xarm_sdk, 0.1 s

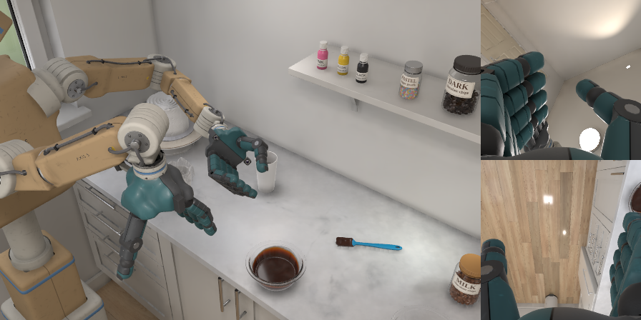R 634 68 470, 0 0 -100, 0 100 0, 156, tips 0 -96 181, 43 93 184, 14 93 184, -14 93 184, -43 93 184. L 575 401 404, 93 -38 -3, 31 73 61, 42, tips 0 36 180, 43 -32 183, 14 -32 183, -14 -32 183, -43 -32 183. Camera 1253 -347 1207, -55 58 -60, 74 67 -3
right.set_servo_cartesian([634.3, 68.3, 469.5, -179.8, -0.2, 179.9])
right.set_gripper_position(850)
right.move_thumb(0.0, -95.8, 180.6)
right.move_index(42.7, 92.9, 183.7)
right.move_middle(14.2, 92.9, 183.7)
right.move_ring(-14.2, 92.9, 183.7)
right.move_little(-42.7, 92.9, 183.7)
left.set_servo_cartesian([575.0, 401.4, 403.7, 92.5, 52.7, 70.0])
left.set_gripper_position(229)
left.move_thumb(0.0, 35.6, 180.2)
left.move_index(42.7, -32.4, 183.5)
left.move_middle(14.2, -32.4, 183.5)
left.move_ring(-14.2, -32.4, 183.5)
left.move_little(-42.7, -32.4, 183.5)

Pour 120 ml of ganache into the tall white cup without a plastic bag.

right.set_servo_cartesian([634.4, 68.4, 469.3, -179.8, -0.2, 179.9])
left.set_servo_cartesian([569.0, 429.7, 329.9, 114.8, 71.4, 101.0])
left.set_gripper_position(230)
left.move_thumb(0.0, 35.8, 180.3)
left.move_index(42.7, -32.7, 182.7)
left.move_middle(14.2, -32.7, 182.7)
left.move_ring(-14.2, -32.7, 182.7)
left.move_little(-42.7, -32.7, 182.7)
